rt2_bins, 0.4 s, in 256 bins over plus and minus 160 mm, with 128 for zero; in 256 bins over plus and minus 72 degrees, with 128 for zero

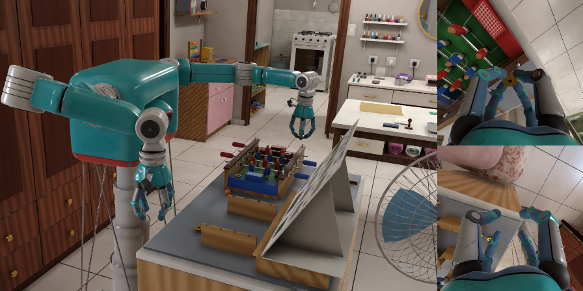R 320 -529 167, 1 -1 -100, -85 52 -1, 45, tips 0 -29 123, 30 0 123, 0 29 123, -30 0 123. L 596 273 148, 0 1 -100, 0 100 1, 19, tips 0 16 122, 16 0 122, 0 -16 123, -16 0 122. Base. Camera 701 -1417 675, -23 91 -33, 96 26 4

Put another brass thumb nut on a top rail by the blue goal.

0 128 128 128 128 128 128 163 128 128 128 128 128 128 128 128 128 128 128 128 132 139 115 128 128 139 247 128 128 129 128 129 128 128 128 128 128 129 127 128 128 128
